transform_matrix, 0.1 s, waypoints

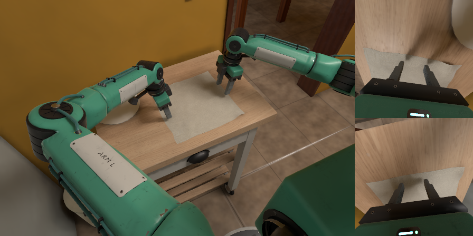R 680 -125 917, 0 17 -98, -100 -1 0, 55. L 677 135 911, 0 -16 -99, 100 2 -1, 55. Camera 92 293 1620, 58 -20 -79, -40 -91 -6
right matrix: 0.006 -1.000 -0.001 0.680 -0.985 -0.006 0.173 -0.125 -0.173 0.000 -0.985 0.917; gripper: 0.055
left matrix: -0.017 1.000 -0.005 0.677 0.986 0.016 -0.164 0.135 -0.164 -0.008 -0.986 0.911; gripper: 0.055

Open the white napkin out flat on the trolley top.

right matrix: -0.001 -1.000 0.005 0.681 -0.985 0.002 0.172 -0.119 -0.172 -0.004 -0.985 0.898
left matrix: -0.016 1.000 -0.004 0.677 0.986 0.016 -0.164 0.131 -0.164 -0.006 -0.986 0.893
